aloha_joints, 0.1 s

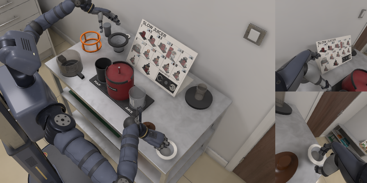R joints 64 80 -84 130 30 -87 104, 441 -407 72, 8 -9 -99, 68 -72 12, 43, tips 15 18 124, 24 76 125, 6 76 125, -10 40 66, -22 39 59. L joints 62 58 -37 95 88 -68 42, 598 257 290, 0 -64 -77, -100 0 0, 96, tips 15 12 123, 21 -106 124, 4 -106 125, -13 -107 122, -28 -104 102. Torso joints 635. Base. Camera 34 -786 1245, 35 48 -80, 81 -59 1
[1.084, 1.019, -0.651, 1.665, 1.538, -1.180, 0.728, 1.00, 0.015, 0.012, 0.123, 0.021, -0.106, 0.124, 0.004, -0.106, 0.125, -0.013, -0.107, 0.122, -0.028, -0.104, 0.102, 1.109, 1.404, -1.461, 2.270, 0.523, -1.511, 1.815, 0.45, 0.015, 0.018, 0.124, 0.024, 0.076, 0.125, 0.006, 0.076, 0.125, -0.010, 0.040, 0.066, -0.022, 0.039, 0.059, 0.635, 0.000, 0.000, 0.000]

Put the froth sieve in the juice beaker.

[1.084, 1.018, -0.651, 1.665, 1.538, -1.180, 0.728, 1.00, 0.015, 0.012, 0.123, 0.021, -0.106, 0.124, 0.004, -0.106, 0.125, -0.013, -0.107, 0.122, -0.028, -0.104, 0.102, 1.101, 1.401, -1.465, 2.267, 0.515, -1.506, 1.821, 0.43, 0.015, 0.020, 0.124, 0.024, 0.074, 0.125, 0.006, 0.073, 0.125, -0.010, 0.040, 0.065, -0.021, 0.039, 0.059, 0.635, 0.000, 0.000, 0.000]
